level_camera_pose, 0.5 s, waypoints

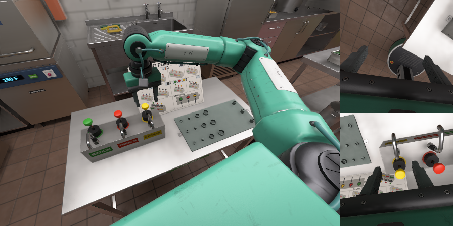R -87 355 376, 0 100 0, -92 0 -38, 60. L -528 374 93, 0 100 0, 74 0 67, 110. Base. Head -27 48. Camera 651, 0 75 66, 100 0 0
R478589344500600500408500462060 L368593273500600500574500567110 B500500500 E500500

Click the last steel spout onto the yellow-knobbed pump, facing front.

R479583341500600500408500462060 L368594273500600500574500567110 E501500
